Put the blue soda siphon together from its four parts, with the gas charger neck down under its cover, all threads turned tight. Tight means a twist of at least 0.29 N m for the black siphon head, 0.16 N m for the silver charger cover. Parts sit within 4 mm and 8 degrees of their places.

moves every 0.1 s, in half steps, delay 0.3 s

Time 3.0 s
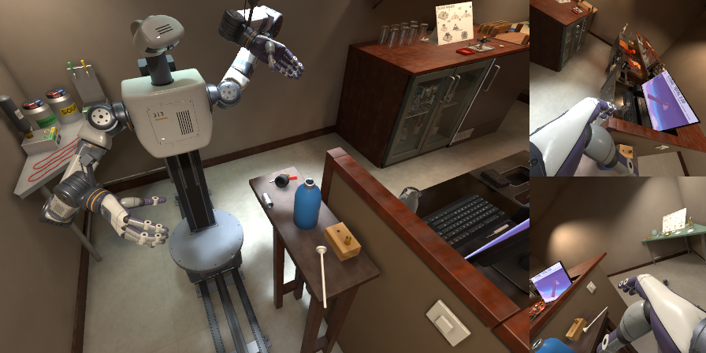C542 R432629357588538527532493406096t515488623i521606624m504606625r487607622l472604602e325667396 L514578458542544420423471443096t515512623i521394624m504394625r487393622l472396602e500567556

hold
R500496500 L500496500
R500488500e500488500 L500488500e500488500
R500476500e500476500 L500476500e500474500
R500464500e500462502 L500464500e500462500
R500454500e500456498 L500454500e500456500
R500444500e502448494 L500444500e498452500
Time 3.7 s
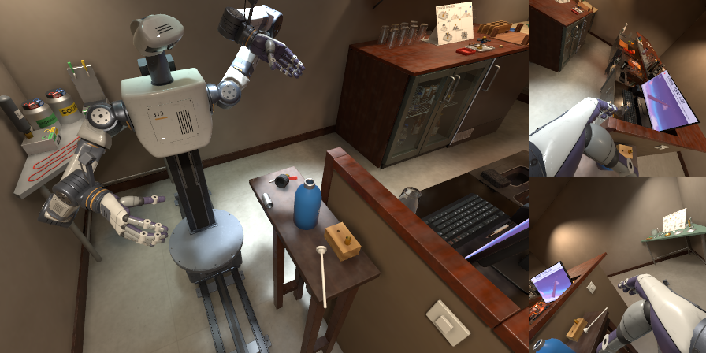C542 R432626357588538527532493406096t515488623i521606624m504606625r487607622l472604602e325665396 L514575458542544420423471443096t515512623i521394624m504394625r487393622l472396602e500564556

R500448500e502452496 L500448500e498454500
R500454500e500454498 L500452500e498454500
R500458500e500458500 L500458500e500458500
R500460500e500458502 L500460500e500458500
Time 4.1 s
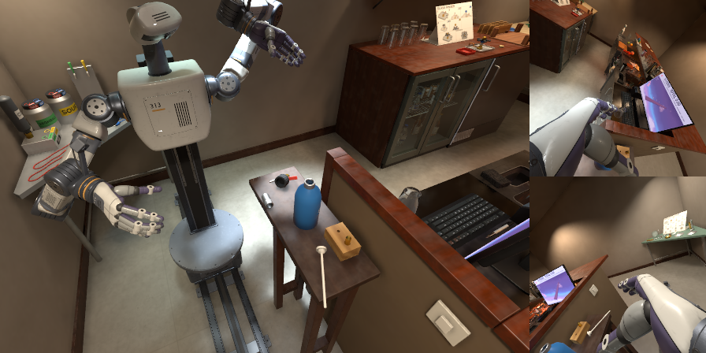C542 R432616357588538527532493406096t515488623i521606624m504606625r487607622l472604602e325655395 L514565458542544420423471443096t515512623i521394624m504394625r487393622l472396602e500555556

R500456500e500456500 L500458500e502456500
R500456500e500454500 L500456500e500456500
R500454500e500456500 L500454500e500456500
R500454500e500456500 L500454500e500456500
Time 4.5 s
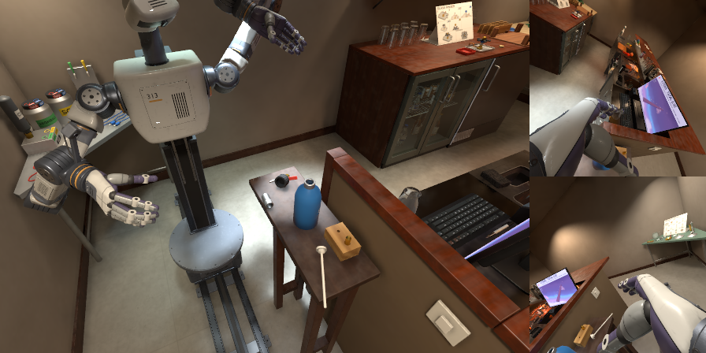C542 R432607357588538527532493406096t515488623i521606624m504606625r487607622l472604602e325646395 L514556458542544420423471443096t515512623i521394624m504394625r487393622l472396602e500546556

R500454500e500456500 L500454500e500456500
R500458500e500456500 L500458500e500456500
R500460500e498458502 L500460500e500456500
R500458500e500456502 L500458500e500456500
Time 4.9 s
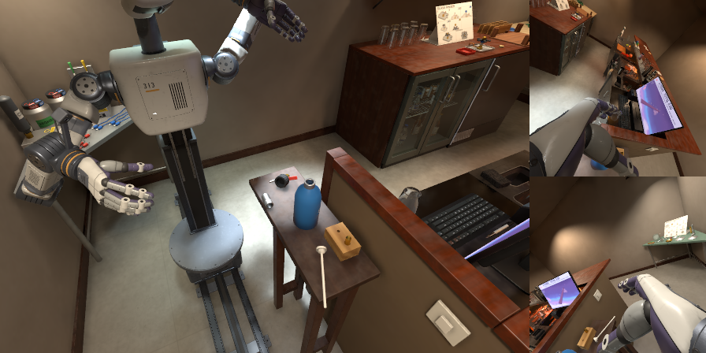C542 R432599357588538527532493406096t515488623i521606624m504606625r487607622l472604602e325640395 L514548458542544420423471443096t515512623i521394624m504394625r487393622l472396602e500540556

R500456500e500456500 L500456500e500456500
R500456500e500456500 L500456500e500456500
R500462500e498458504 L500460500e502458500
R500472500e498466506 L500472500e504462500
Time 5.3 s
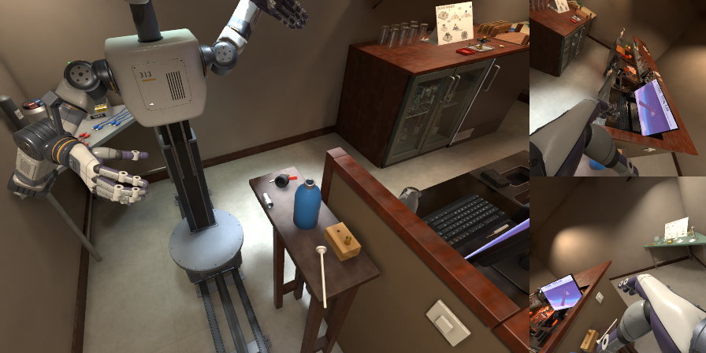C542 R432589357588538527532493406096t515488623i521606624m504606625r487607622l472604602e325629395 L514539458542544420423471443096t515512623i521394624m504394625r487393622l472396602e500529556

R500486500e498482506 L500486500e504478500
hold
hold
hold
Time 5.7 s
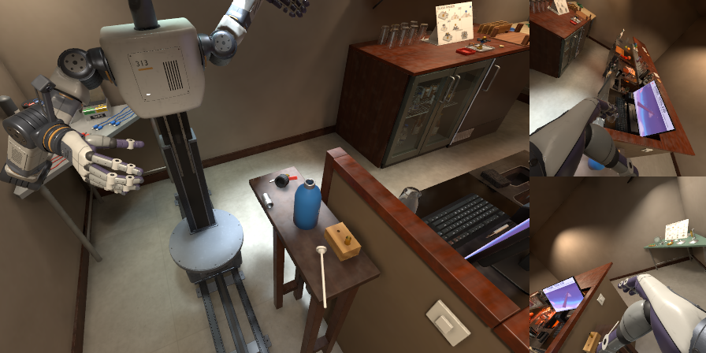C542 R432583357588538527532493406096t515488623i521606624m504606625r487607622l472604602e325622396 L514533458542543420423471443096t515512623i521394624m504394625r487393622l472396602e500521556

hold
hold
B501500501
B508500508
B521500521
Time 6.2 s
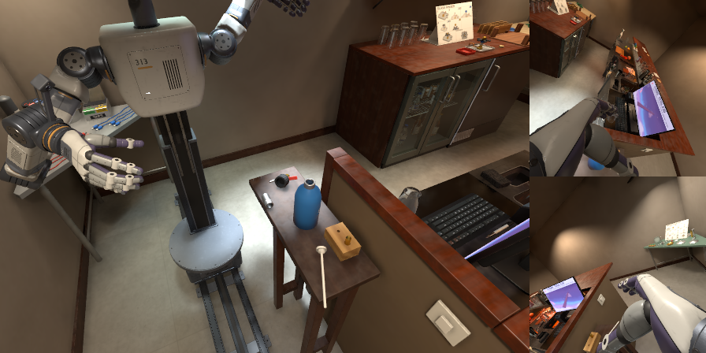C542 R432584357588538527532493406096t515488623i521606624m504606625r487607622l472604602e325622396 L514533457542544420423471443096t515512623i521394624m504394625r487393622l472396602e500521556

B536500536
B548499547
B556497554
B561494559
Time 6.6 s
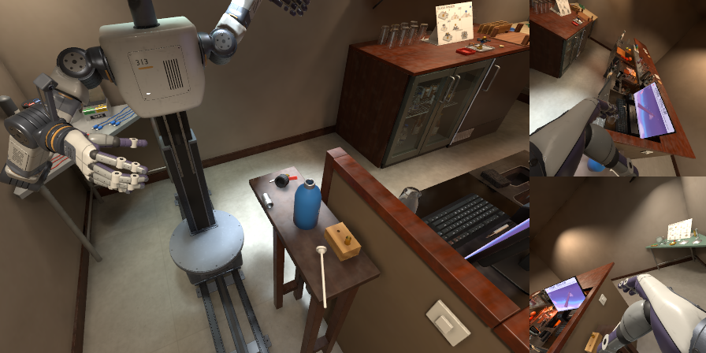C542 R439582355587538530536492407096t515488623i521606624m504606625r487607622l472604602e334622384 L517532459546543422425471440096t515512623i521394624m504394625r487393622l472396602e500521554

B559491559
B554490555
B546490547
B536490537
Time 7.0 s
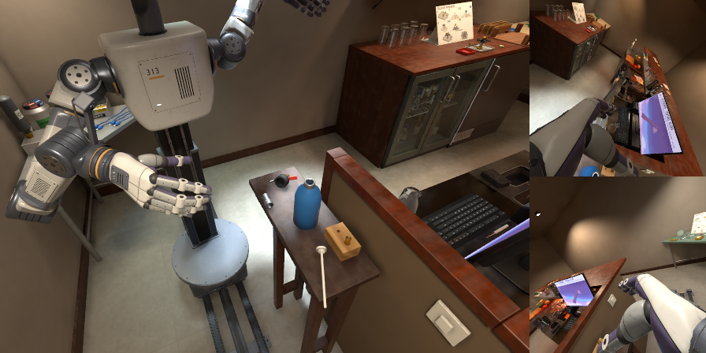C542 R468584340582538543549493413096t515488623i521606624m504606625r487607622l472604602e356622359 L531533454556544429435471430096t515512623i521394624m504394625r487393622l472396602e499521549

B522493524
B509497510
hold
hold
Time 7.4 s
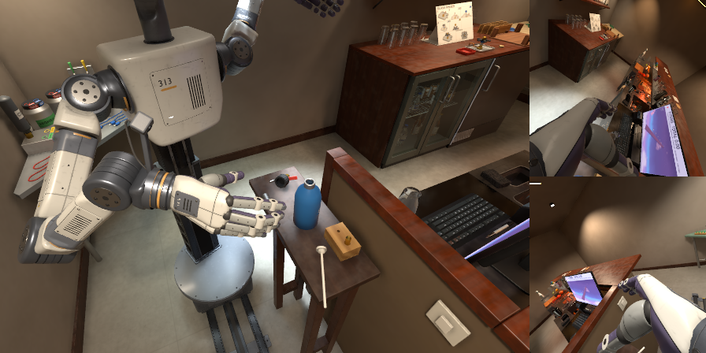C542 R497584330574538555562493422096t515488623i521606624m504606625r487607622l472604602e384622331 L542533452566544439446471421096t515512623i521394624m504394625r487393622l472396602e495521541

hold
hold
hold
hold
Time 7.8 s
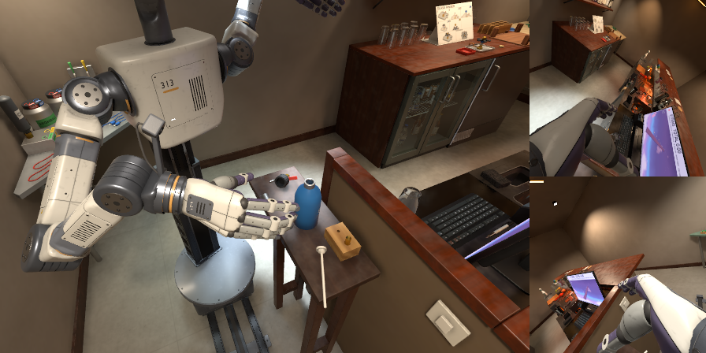C542 R497583331574538556562492422096t515488623i521606624m504606625r487607622l472604602e384622330 L540532454567543440447471420096t515512623i521394624m504394625r487393622l472396602e495521541

hold
hold
hold
hold
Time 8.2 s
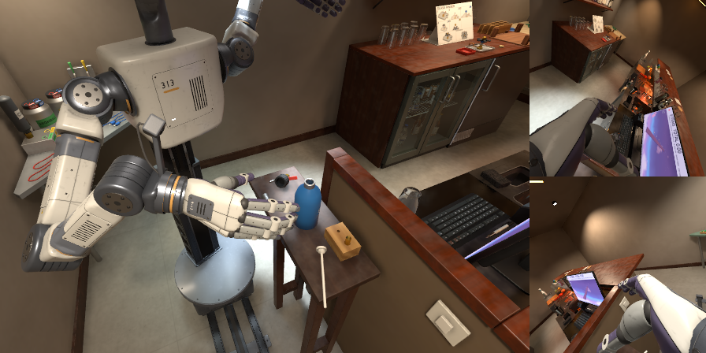C542 R498584330574538556562493422096t515488623i521606624m504606625r487607622l472604602e384622330 L541533452567544440447471420096t515512623i521394624m504394625r487393622l472396602e495521540

hold
L502502496498500502500
L503504492494502503500
L505510486489504509500
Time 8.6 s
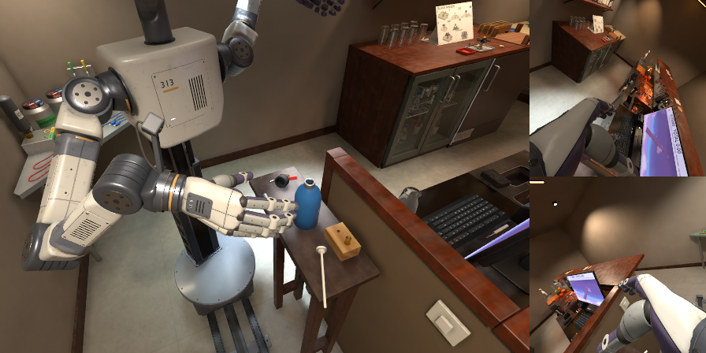C542 R498583330574538556562493422096t515488623i521606624m504606625r487607622l472604602e384622330 L541533453567544440447471420096t515512623i521394624m504394625r487393622l472396602e495521540

L510516479483504515500e534512497
L515520469476506520500e549520494
L517526461470506528500e559526493
L520530455463506533500e565534491
